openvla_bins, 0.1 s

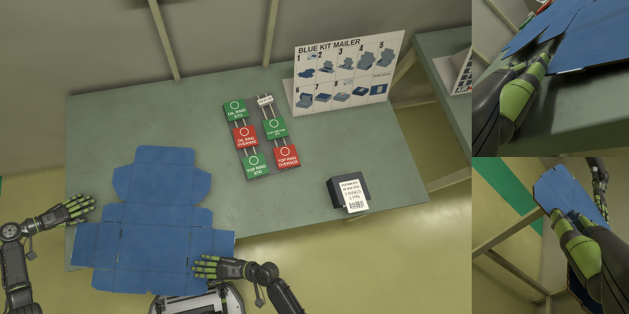R -60 415 1127, -33 7 94, -94 0 -33, 33, tips 55 104 74, 26 147 93, 3 156 98, -18 145 97, -40 123 85. L -614 238 1172, 33 12 94, -79 57 21, 28, tips 55 -104 74, 27 -141 100, 4 -153 102, -18 -145 98, -40 -123 85. Base. Camera 1945, 0 -34 -94

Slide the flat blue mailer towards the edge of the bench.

128 128 128 130 128 128 80 128 128 128 128 128 128 128 127 130 128 128 128 128 128 128 141 124 129 128 130 134 70 128 128 128 128 128 128 128 128 128 128 128 128 128 128 128 128 128 128
